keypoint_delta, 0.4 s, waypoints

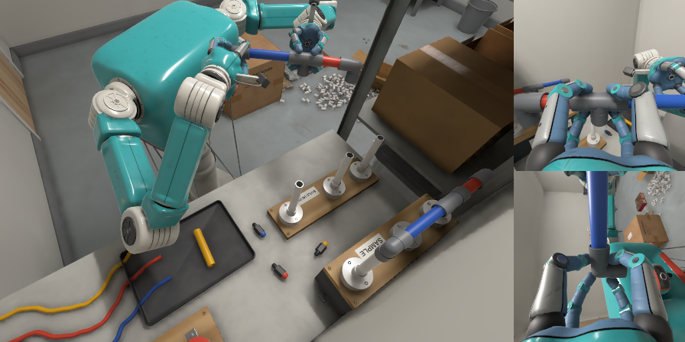R -42 357 558, 21 17 96, -71 71 3, 34, tips 0 -23 122, 24 0 122, 0 24 122, -16 0 120. L 116 353 537, -18 -14 -97, -69 -69 23, 33, tips 0 22 121, 22 0 122, 0 -25 121, -25 0 121. Base. Camera 1580, 2 83 56, 100 -3 0

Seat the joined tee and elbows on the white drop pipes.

R500500500504497499498503499t500498500i502500500m500502500r498500500 L499500500509509497489488504t500477487i462492471m499542465r541491467 B500500500
